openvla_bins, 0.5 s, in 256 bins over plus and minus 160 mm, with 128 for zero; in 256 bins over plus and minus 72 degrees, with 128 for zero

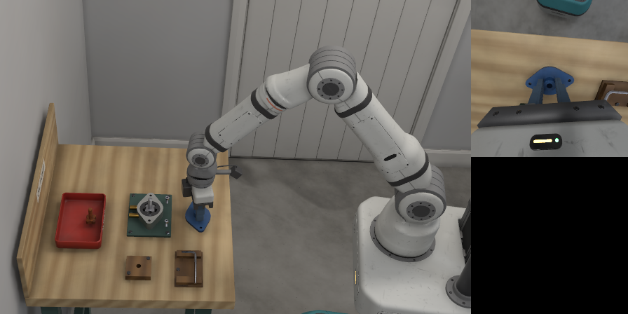R -95 140 1851, -8 71 70, 20 70 -68, 23. Camera 1427, 9 -71 -70

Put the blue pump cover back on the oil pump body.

131 94 94 128 129 129 0
